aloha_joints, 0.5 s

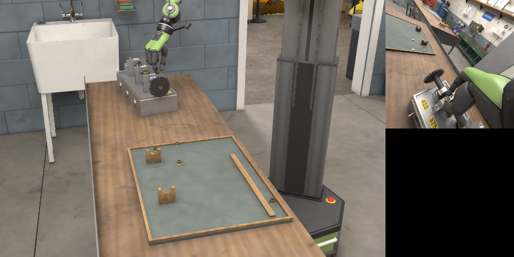R joints -55 103 100 -20 116, 418 -497 1019, 2 0 -100, 96 -27 2, 8, tips 14 30 124, 17 61 125, 7 45 69, -11 42 62. Torso joints 885. Base. Camera 1938 241 1562, -84 -33 -43, -36 93 -1
[-0.966, 1.805, 1.740, -0.340, 2.028, 0.08, 0.014, 0.030, 0.124, 0.017, 0.061, 0.125, 0.007, 0.045, 0.069, -0.011, 0.042, 0.062, 0.885, 0.000, 0.000, 0.000]

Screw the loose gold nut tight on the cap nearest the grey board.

[-0.966, 1.806, 1.740, -0.341, 2.028, 0.00, 0.009, 0.043, 0.123, 0.023, 0.049, 0.123, 0.007, 0.044, 0.068, -0.011, 0.042, 0.062, 0.885, 0.000, 0.000, 0.000]
